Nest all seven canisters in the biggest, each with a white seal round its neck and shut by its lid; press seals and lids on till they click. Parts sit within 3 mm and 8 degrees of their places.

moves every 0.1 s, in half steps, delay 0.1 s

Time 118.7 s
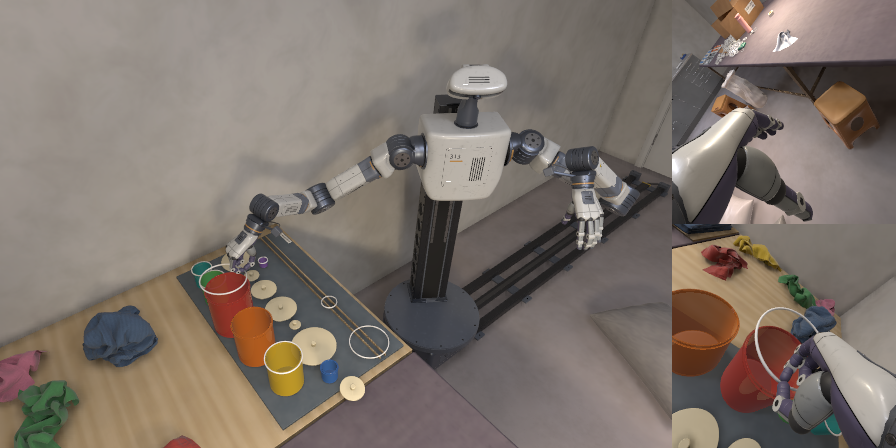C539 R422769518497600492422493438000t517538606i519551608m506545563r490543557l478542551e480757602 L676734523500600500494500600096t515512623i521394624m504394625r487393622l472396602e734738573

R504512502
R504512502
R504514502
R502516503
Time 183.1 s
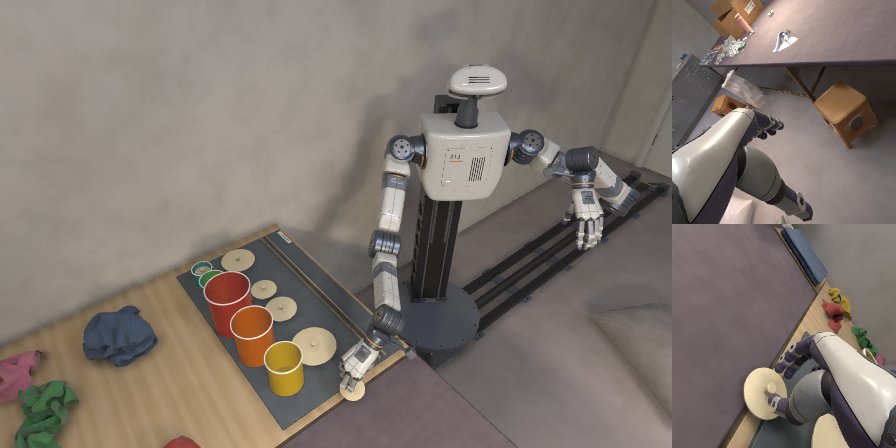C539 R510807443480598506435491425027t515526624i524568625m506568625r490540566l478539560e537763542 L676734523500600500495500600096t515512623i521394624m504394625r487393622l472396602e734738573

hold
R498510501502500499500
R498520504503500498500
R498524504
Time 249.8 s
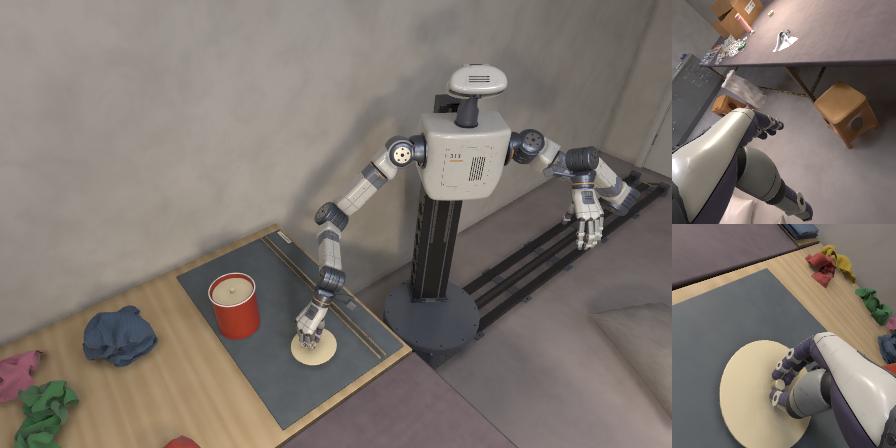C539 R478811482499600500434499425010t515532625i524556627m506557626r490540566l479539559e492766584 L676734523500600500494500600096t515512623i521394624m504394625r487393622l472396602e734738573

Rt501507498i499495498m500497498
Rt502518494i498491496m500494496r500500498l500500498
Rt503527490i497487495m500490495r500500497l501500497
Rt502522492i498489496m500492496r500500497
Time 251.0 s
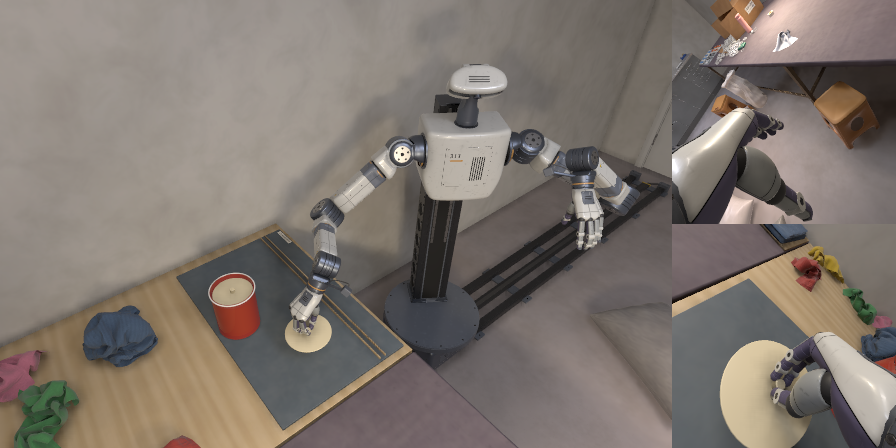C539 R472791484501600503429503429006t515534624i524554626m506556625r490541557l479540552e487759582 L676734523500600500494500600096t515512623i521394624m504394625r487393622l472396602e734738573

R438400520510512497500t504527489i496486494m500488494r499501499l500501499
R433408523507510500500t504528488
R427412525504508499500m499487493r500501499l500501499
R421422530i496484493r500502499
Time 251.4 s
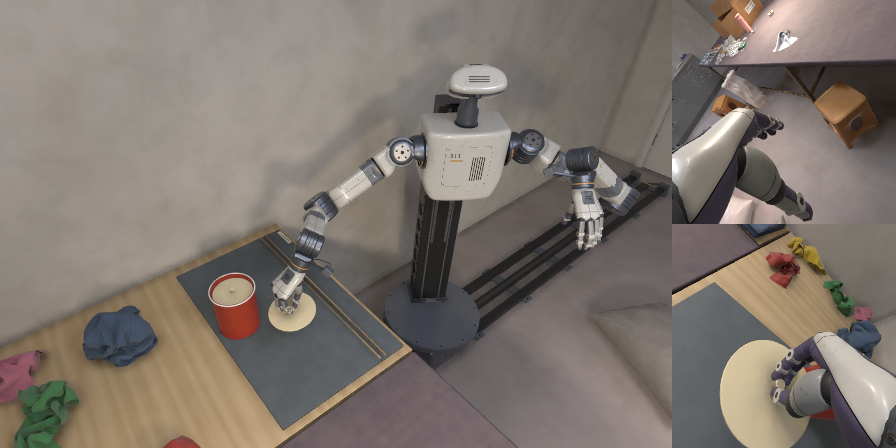C539 R459772489502600508424507435006t515535624i524555626m507557625r490542556l478542551e481749580 L676734523500600500494500600096t515512623i521394624m504394625r487393622l472396602e734738573

R414430532500500500500
R407442535498496501500
R401454537494492502500
R396474540492488503500
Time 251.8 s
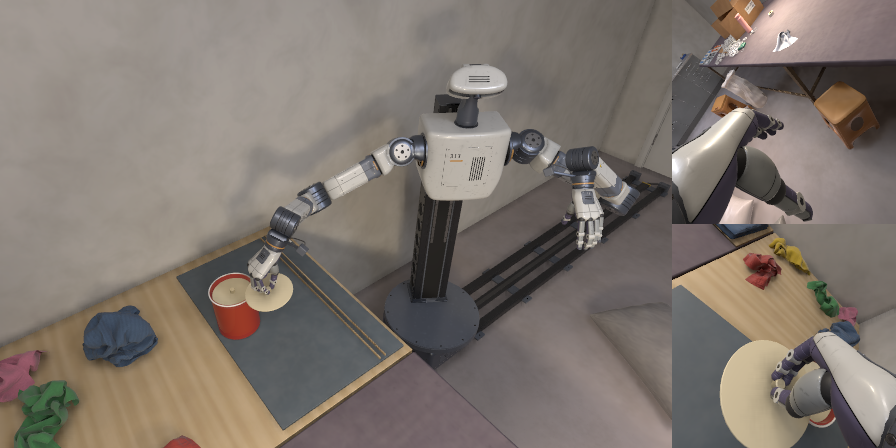C539 R440759496502600507426506433006t515535624i524555626m507557625r490543556l478542551e476740584 L676734523500600500494500600096t515512623i521394624m504394625r487393622l472396602e734738573

R393492540490486503500
R399514538491486501500
R408530534492488503500
R430538526494492502500
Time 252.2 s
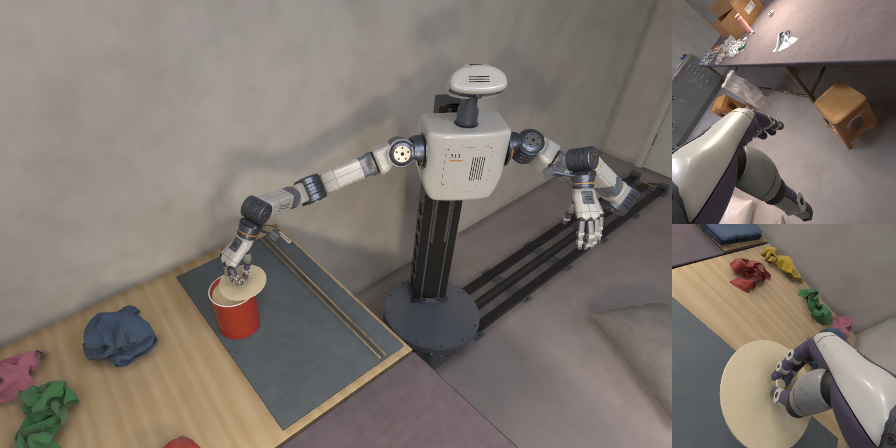C539 R420761503501600501433501426006t515535624i524555626m507557625r490543556l478542551e473738590 L676734523500600500494500600096t515512623i521394624m504394625r487393622l472396602e734738573

R454534518
R477524509
R492512503
hold
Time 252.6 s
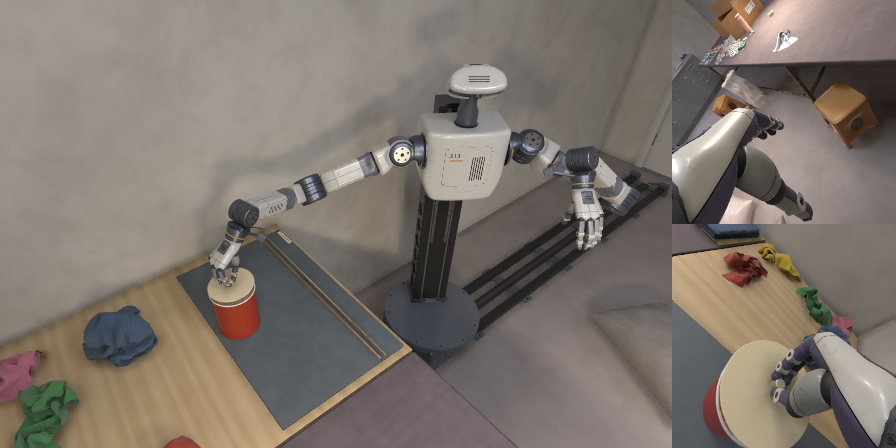C539 R413766506500600499434500425006t515535624i524555626m507557625r490543556l478542551e474739591 L676734523500600500494500600096t515512623i521394624m504394625r487393622l472396602e734738573

R500500500
R500500500
R500502500500500503500
R503506500498500504500
R503512500497500507500
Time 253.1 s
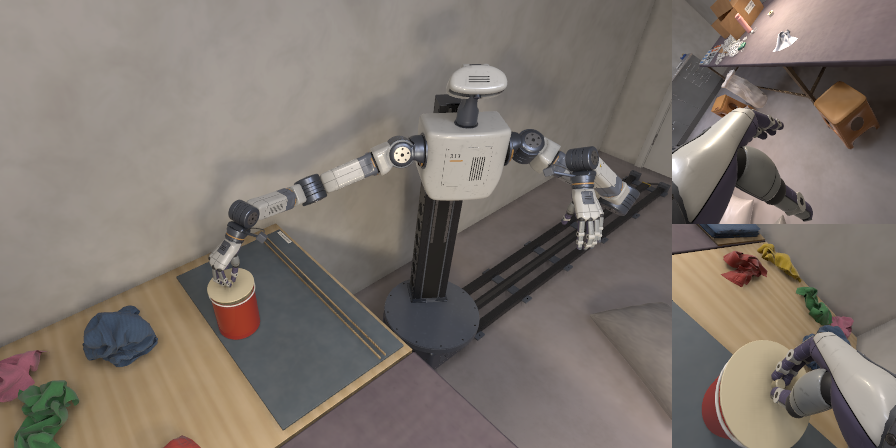C539 R413766506500600499434499425006t515535624i524555626m507557625r490543556l478542551e474739591 L676734523500600500494500600096t515512623i521394624m504394625r487393622l472396602e734738573

R501518502497500507500e500512517
R501520502
R500512503
R500504500
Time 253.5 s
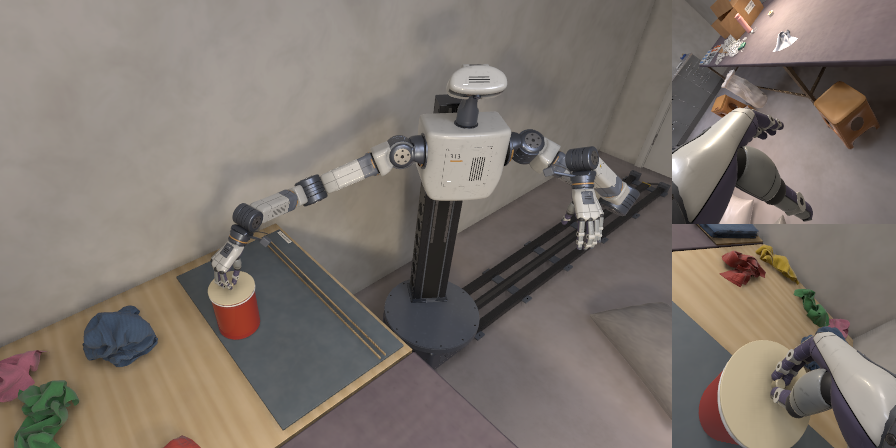C539 R414770506496600498434496425006t515535624i524555626m507557625r490543556l478542551e474742594 L676734523500600500494500600096t515512623i521394624m504394625r487393622l472396602e734738573

R500500500
Rt505527488i497485493m498486492
hold
R500506500
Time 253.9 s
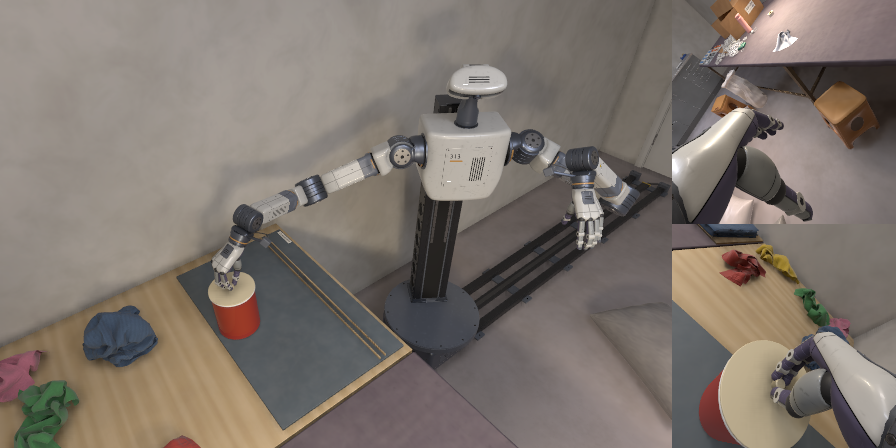C539 R414770506496600498434496425006t516535624i524555626m507557625r490543556l478542551e474742594 L676734523500600500494500600096t515512623i521394624m504394625r487393622l472396602e734738573

R500516500
R500526500
R500536500
R500548500502500499500
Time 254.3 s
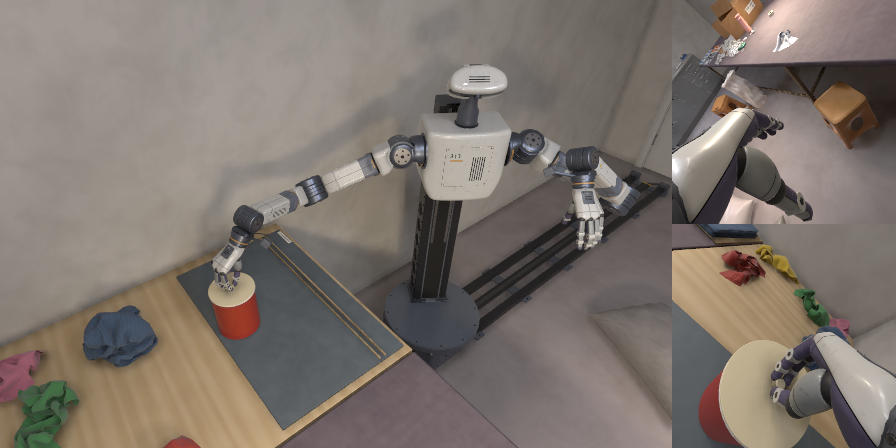C539 R414771506495600497434494425006t516535624i525555625m507556625r490543556l478542551e474743594 L676734523500600500494500600096t515512623i521394624m504394625r487393622l472396602e734738573

R500560500t502527488m499487494
R499564498
hold
hold
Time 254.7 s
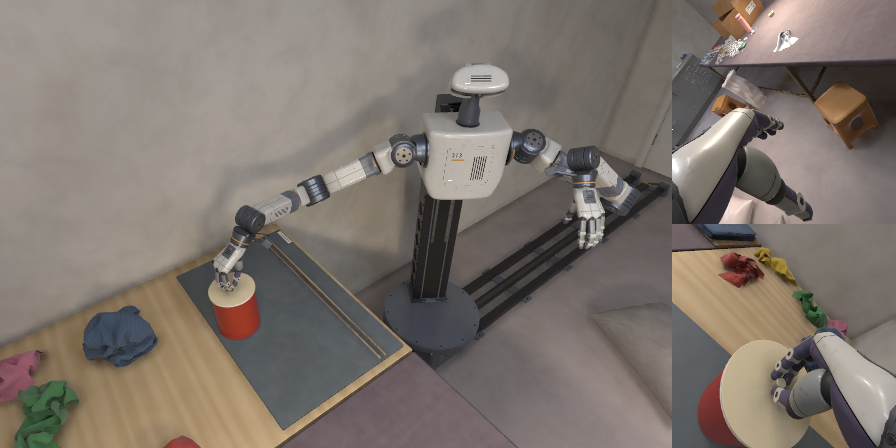C539 R414771507494600495434492425006t516536623i525555625m507557625r490543556l478542551e475743594 L677734524499600500495500600096t515512623i521394624m504394625r487393622l472396602e734738573

R498546497
R498530497
R498514497
R500500497
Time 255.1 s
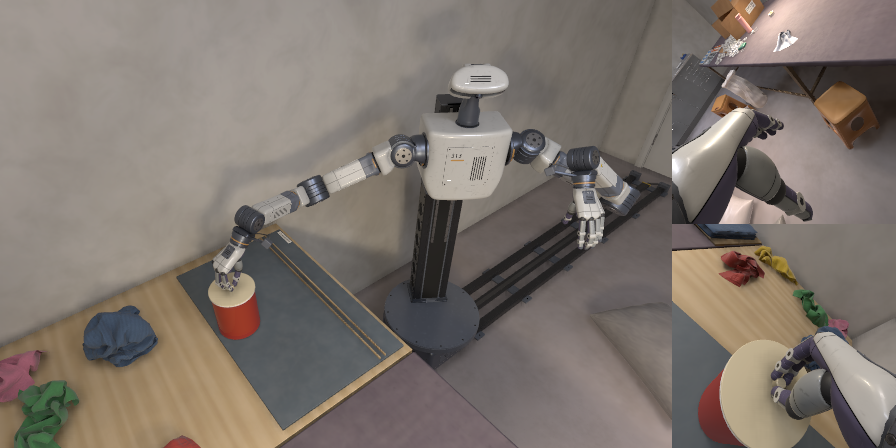C539 R414771506495600497434494425006t516535623i525555625m507557625r490543556l478542551e474743594 L677734523500600500494500600096t515512623i521394624m504394625r487393622l472396602e734738573

R502498499
R502498499
hold
Rt502524491i496487495m498488494
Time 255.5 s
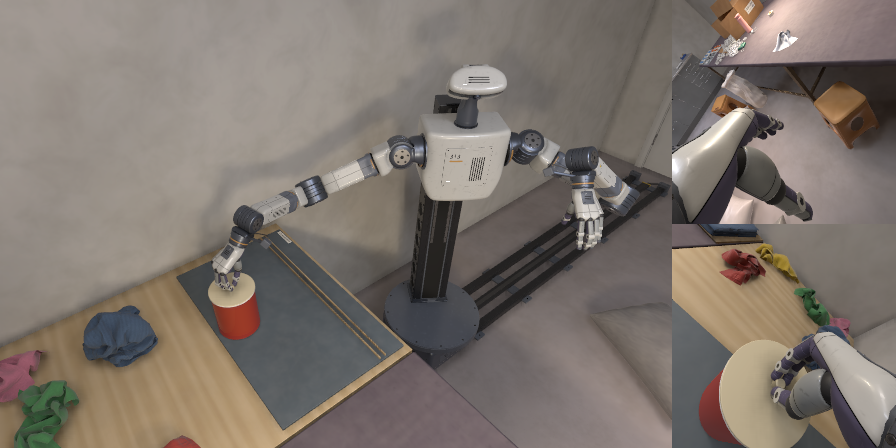C539 R414771506495600498434495425006t516535623i525555625m507557625r490543556l478542551e474743594 L676734523500600500494500600096t515512623i521394624m504394625r487393622l472396602e734738573

Rt503527489i496485494m498487493
Rt501514495i498492497m500493497
Rt501500500i501500500m501500500
Rt500498500i500503500m501503500
R500500500t500496500i500504500m501504500
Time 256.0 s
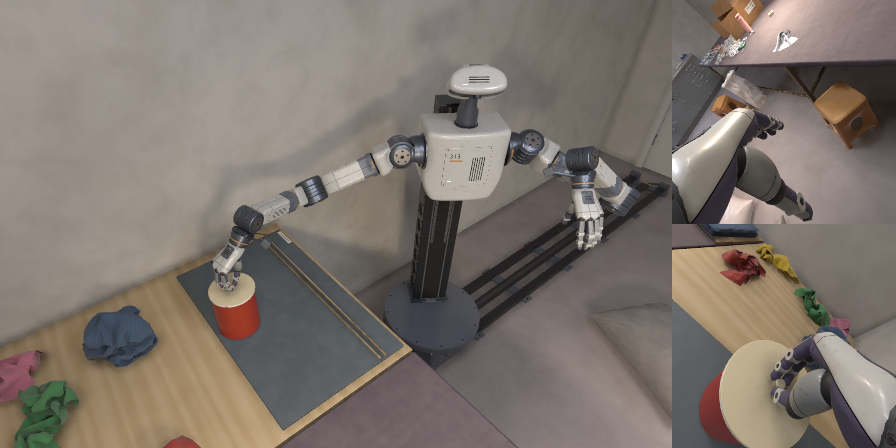C539 R414771506496600498434495425008t516533624i526556626m507558625r490543556l478542551e474742594 L676734523500600500494500600096t515512623i521394624m504394625r487393622l472396602e734738573

Rt500490500i500512500m501511500r500499502l500499501
Rt500488500i499515500m500515500r500496504l501497503
Rt500493500i499511500m499510500r500499505l500499504
Ri499504500m499503500r500499503l500499503
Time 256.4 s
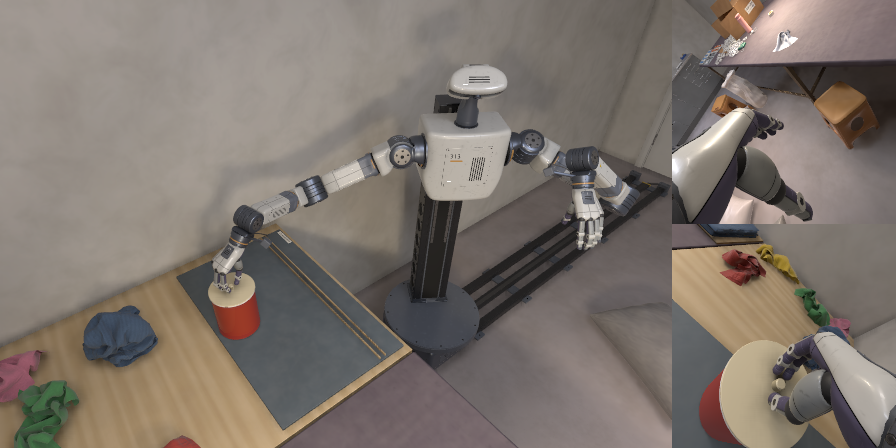C539 R414771506496600498434495425032t515523624i525570626m507571625r490541559l478540553e474742594 L676734523500600500494500600096t515512623i521394624m504394625r487393622l472396602e734738573

Rr500501504l501500505
hold
Rr500501503l501500504
Rr500500502l500500502
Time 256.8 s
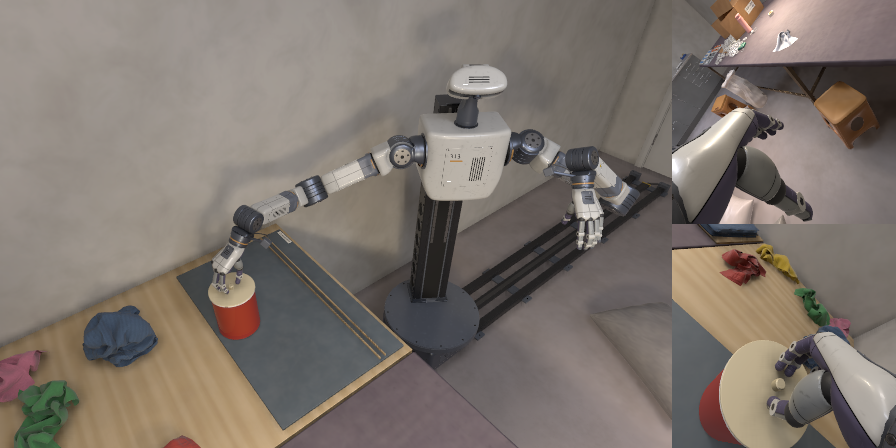C539 R414771506496600498434495425034t515522624i524571626m506572625r490541563l479539558e474742594 L676734523500600500494500600096t515512623i521394624m504394625r487393622l472396602e734738573

R500492500
R500478500r500499501
R510462507
R531454522r500499501
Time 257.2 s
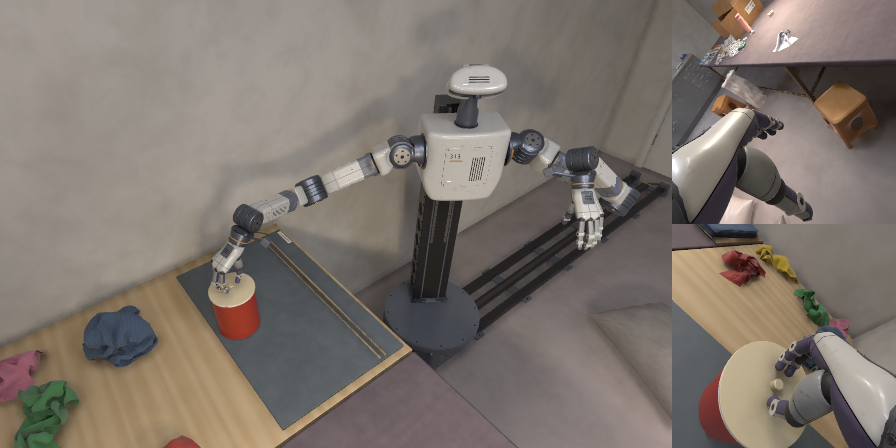C539 R414768506496600498434495425034t515522624i524571626m506572625r490541565l479539560e474741594 L676734523500600500494500600096t515512623i521394624m504394625r487393622l472396602e734738573

R551454537
R569462552
R576470558
R577476563
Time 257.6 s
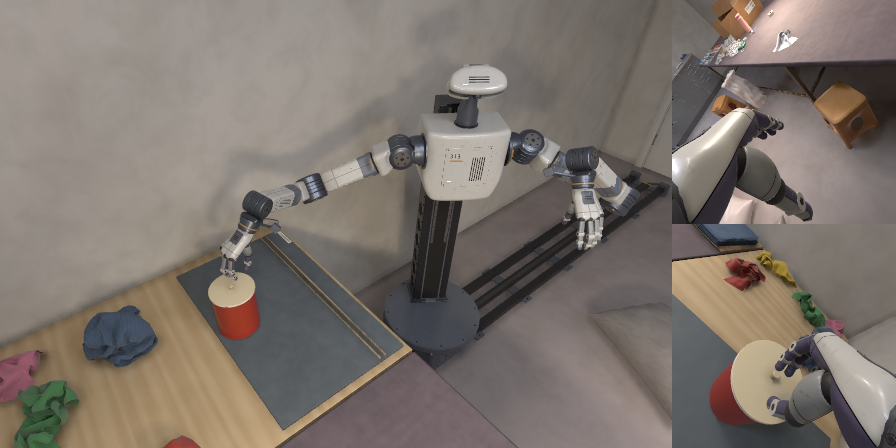C539 R423760513495600497434495425034t515522624i524571626m506572625r490540566l479539560e474745601 L676734523500600500494500600096t515512623i521394624m504394625r487393622l472396602e734738573

R575478560
R568484554
R556490544
R541498530
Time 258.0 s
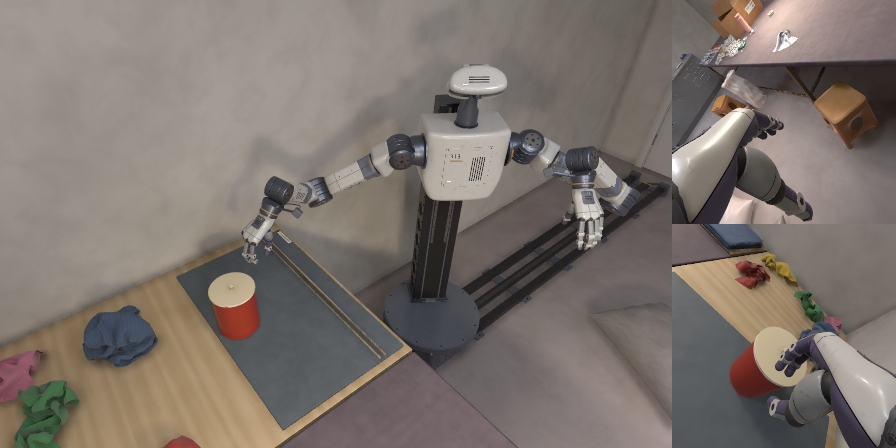C539 R439755526495600497434494425034t515522624i524571626m506572625r490540566l479539560e479756610 L676734523500600500494500600096t515512623i521394624m504394625r487393622l472396602e734738573

R524502517
hold
hold
R500502500
